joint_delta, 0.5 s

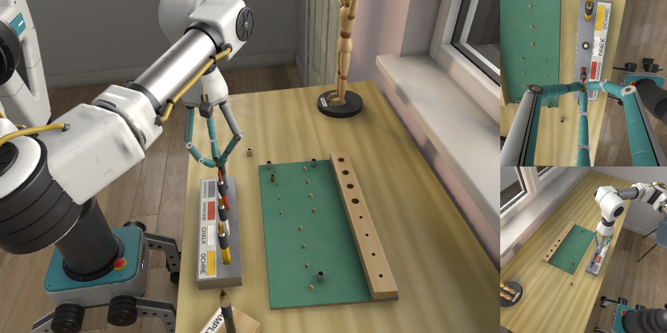R joints 94 61 -78 112 -88 100 80, 465 -231 916, 0 0 -100, -88 47 0, 5, tips 0 -9 199, 8 5 199, -8 4 199. Torso joints 264. Base. Camera 499 -843 1411, 4 76 -65, 99 -12 -8

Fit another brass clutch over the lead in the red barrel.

R478507492504480478494495t500506498i492494497m508496497 B500500500
